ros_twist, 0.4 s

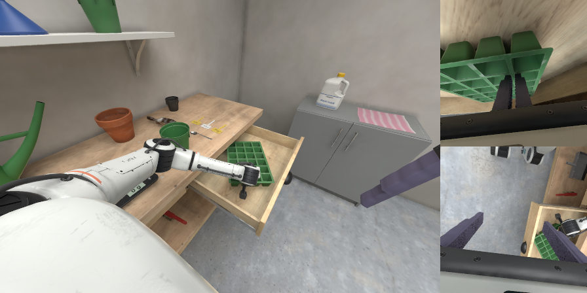R 400 -145 384, 0 20 -98, 0 98 20, 128. L 619 269 48, 58 42 -70, -58 81 0, 7. Head 35 39. Camera 140 50 625, 63 45 -63, 58 -81 0

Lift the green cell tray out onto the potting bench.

right_twist: {linear: {x: 0.000, y: 0.000, z: 0.000}, angular: {x: 0.00, y: 0.00, z: 0.00}}
right_gripper: {position: 0.128}
left_twist: {linear: {x: 0.001, y: 0.015, z: 0.046}, angular: {x: 0.05, y: -0.06, z: -0.21}}
left_gripper: {position: 0.000}
head: {pan: 0.00, tilt: 0.00}
